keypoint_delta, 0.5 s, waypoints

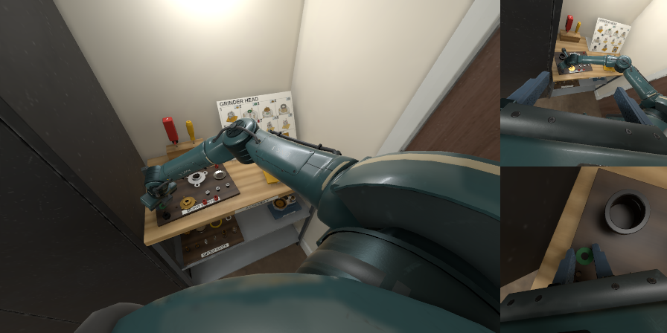R -348 546 390, -36 91 22, 50 -1 86, 29. L -308 -14 12, 12 60 79, 98 -21 0, 110. Base. Head -38 42. Camera 574, 0 67 74, 100 0 0

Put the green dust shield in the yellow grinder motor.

R547436517504499519509499504 B500500500
